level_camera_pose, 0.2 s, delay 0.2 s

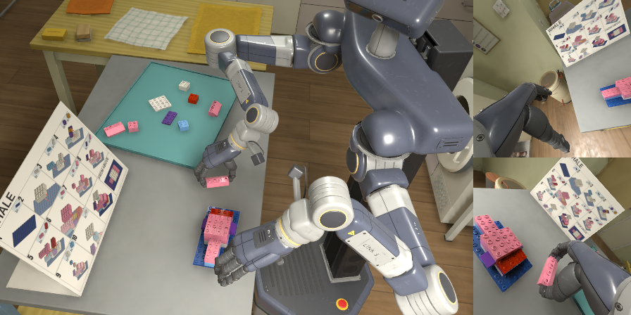R -10 932 755, 0 100 0, -98 0 -19, 58, tips 16 10 124, 24 83 125, 7 83 125, -11 42 56, -22 42 51. L 64 754 401, 0 100 0, 99 0 13, 96, tips 15 12 123, 21 -106 124, 4 -106 125, -13 -107 122, -28 -104 102. Base. Camera 1034, 4 74 67, 100 -5 0
R498733439500600500402500481058t500500500i500500500m500500500r500500500l500500500 L516688350500600500599500513096t500500500i500500500m500500500r500500500l500500500 B500500500

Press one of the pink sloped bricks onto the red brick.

R501732422500600500400500509043t502527496i499486498m500487497
